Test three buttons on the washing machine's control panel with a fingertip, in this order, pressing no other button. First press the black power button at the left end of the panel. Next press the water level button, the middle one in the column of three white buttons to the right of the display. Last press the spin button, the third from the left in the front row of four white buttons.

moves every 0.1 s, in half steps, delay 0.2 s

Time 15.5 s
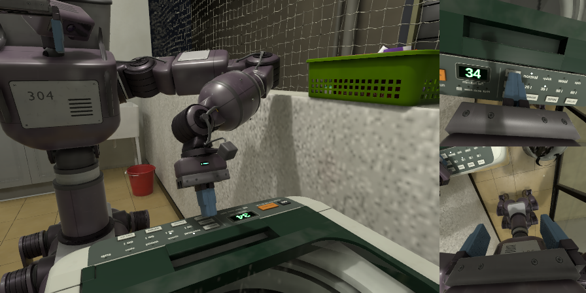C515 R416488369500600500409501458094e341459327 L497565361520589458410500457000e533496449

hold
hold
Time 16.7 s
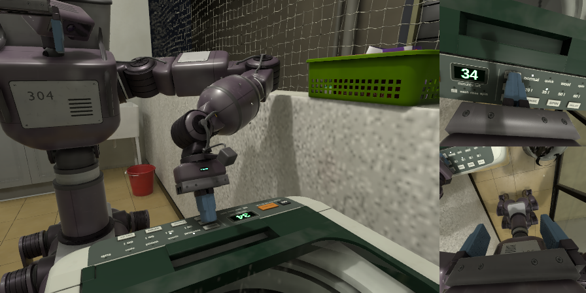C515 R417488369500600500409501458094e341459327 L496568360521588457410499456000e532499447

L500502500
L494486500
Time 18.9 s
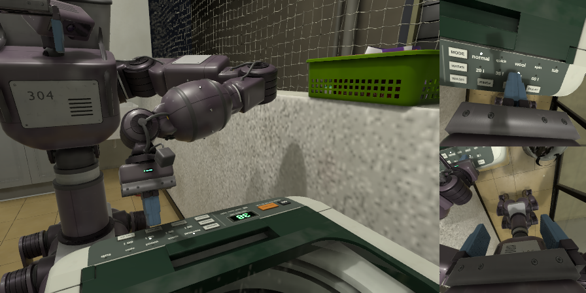C515 R417488369500600500409501458094e341459327 L471566354521588457410500456000e526504427

L500520497
L501516499
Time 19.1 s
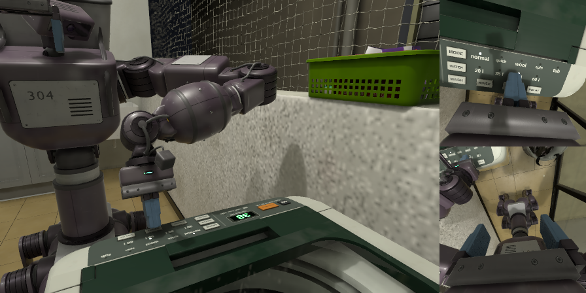C515 R417488369500600500409501458094e341459327 L471568354521588458410500456000e526506427

hold
L500502500
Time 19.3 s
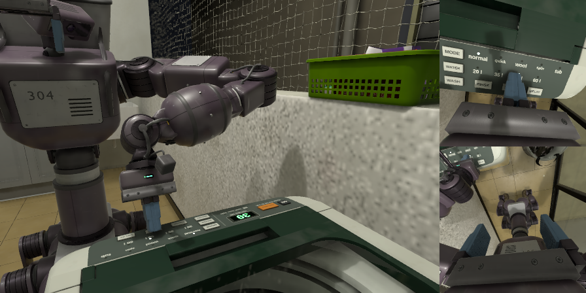C515 R416488369500600500409501458094e341458328 L471569354521588457410500456000e526506427

L498482504503500500540
L496452510500500500540
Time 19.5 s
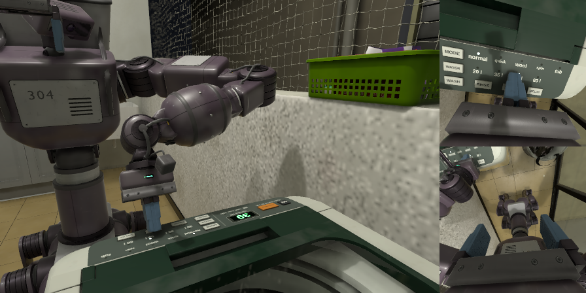C515 R416488369500600500409501458094e341459327 L471569354521588458410500456000e526506427

L491426517499500499540e505452509
L487414529499500499540
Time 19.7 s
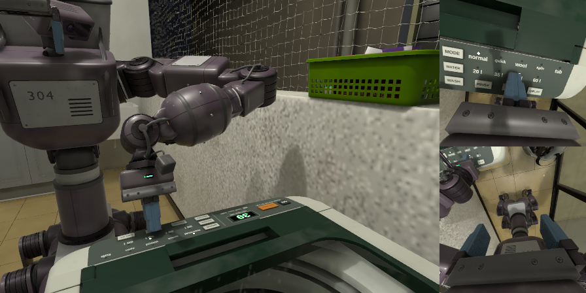C515 R417488369500600501409500458094e342459327 L471567354520589459410500456000e527504427

L482414539500500500540
L476418550501500501540
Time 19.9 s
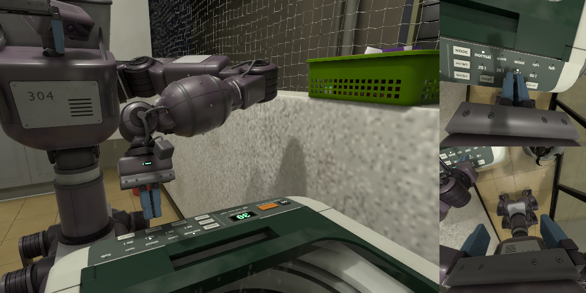C515 R416488369500600500409501458094e341458327 L470558357521588458410500456019e527498429

L472424557500500500540
L473438556501500499539
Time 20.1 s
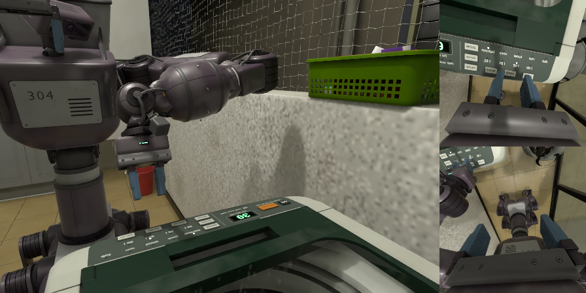C515 R417488369500600500409501458094e341459327 L468549361520588458410500456048e528494431

L478456546e500466508
L488478525
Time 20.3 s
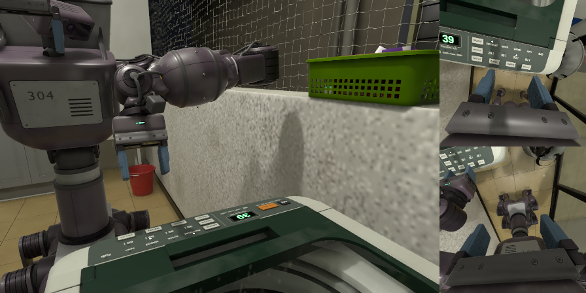C515 R416488369500600500409501458094e341459327 L465542367521588458410500456076e528490432

L496492510
L499500501500500500500
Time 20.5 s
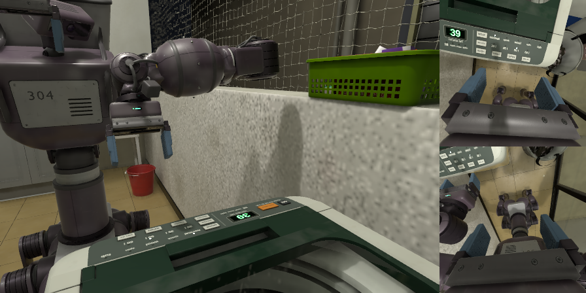C515 R417488369500600500409501458094e341459327 L463538371521588458410500456094e528487433

hold
hold
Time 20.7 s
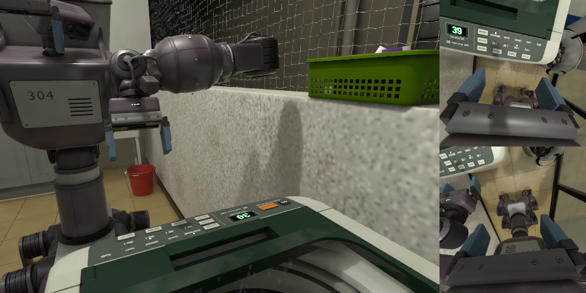C515 R416488369500600500409501458094e341459327 L462537372521589458410500456094e528487433

hold
hold
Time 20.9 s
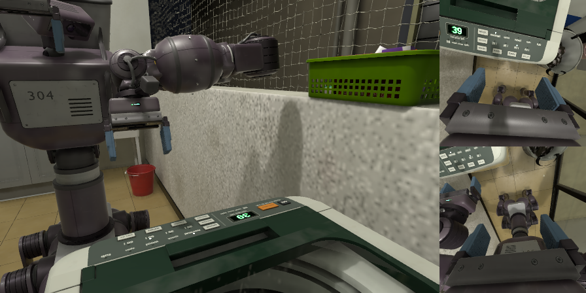C515 R417488369500600500409501458094e341459327 L462537372521588458410500456094e528487433

hold
L499500499
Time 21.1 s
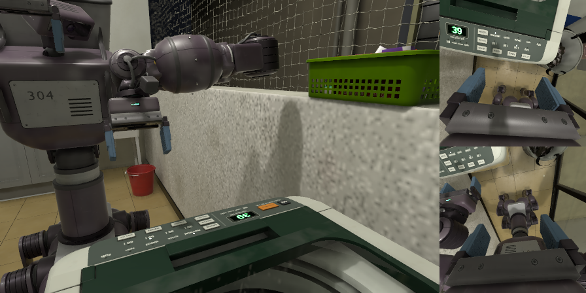C515 R416488369500600500409501458094e341459327 L462537372521588458410500456094e528487433

hold
hold
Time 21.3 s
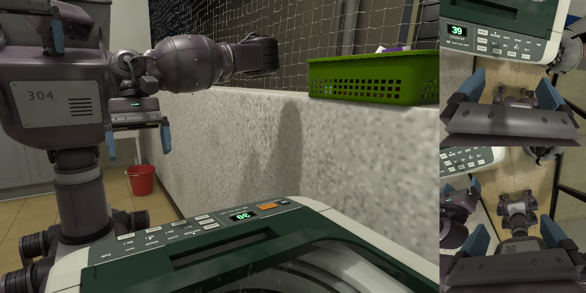C515 R417488369500600500409501458094e341459327 L462537371521588458410500456094e528487433

hold
hold
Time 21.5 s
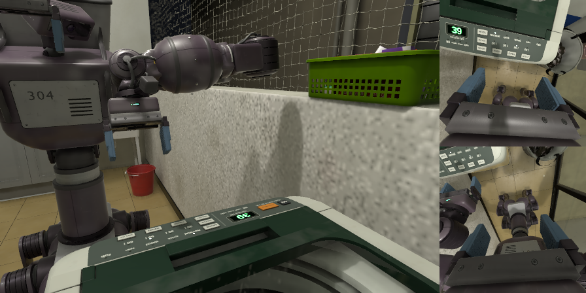C515 R416488369500600500409501458094e341459327 L462537371521588458410500456094e528487432

hold
hold
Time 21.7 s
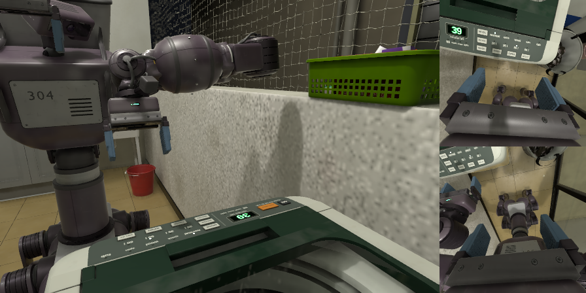C515 R417488369500600500409501458094e341459327 L462537371521588458410500456094e528487432

hold
hold
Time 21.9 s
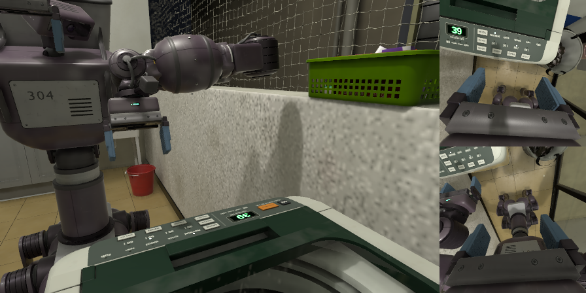C515 R416488369500600500409501458094e341459327 L462537371521588458410500456094e528487432

hold
hold
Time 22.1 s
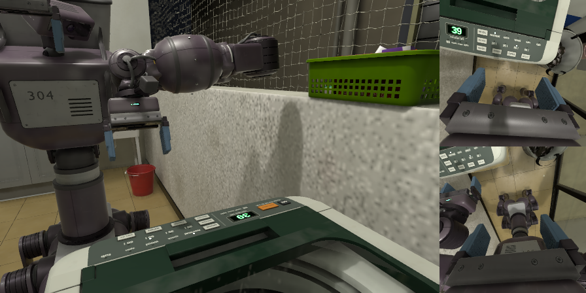C515 R417488369500600500409501458094e341459327 L462537371521588458410500456094e528487432

hold
hold
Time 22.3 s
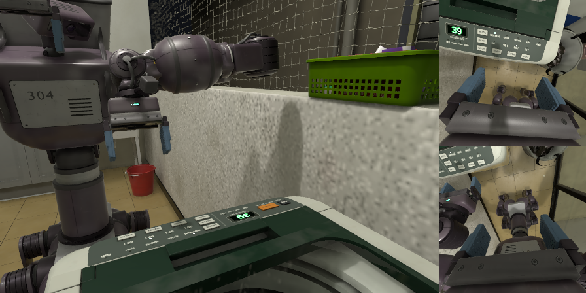C515 R417488369500600500409501458094e341459327 L462537371521588458410500456094e528487432

hold
hold
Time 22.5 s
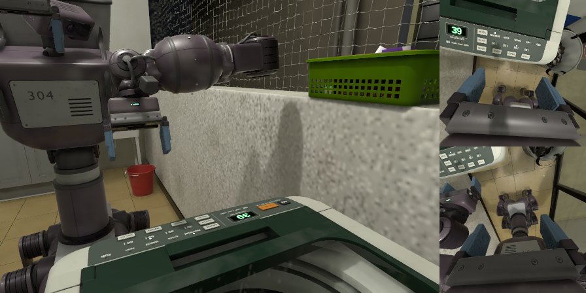C515 R417488369500600500409501458094e341459327 L462537371521588458410500456094e528487432

hold
hold
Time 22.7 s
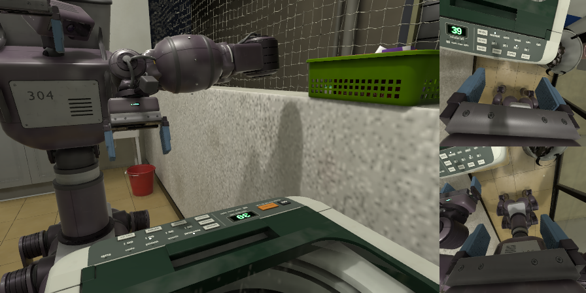C515 R417488369500600500409501458094e341459327 L462537371521588458410500456094e528487432

done
